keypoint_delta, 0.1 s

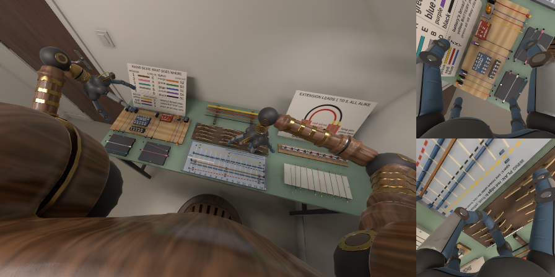R 258 757 377, -1 100 -3, 23 3 97, 0, tips 0 -9 175, 128 0 170, 0 6 173, -133 0 168. L -487 572 561, 32 94 13, 79 -18 -59, 195, tips 0 110 179, 110 0 179, 0 -110 179, -110 0 179. Base. Camera 1635, 0 87 50, 100 0 0

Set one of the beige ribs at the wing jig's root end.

R530502523502501505502500505t500510493i492500504m500485489r504500503 L500500500 B500500500
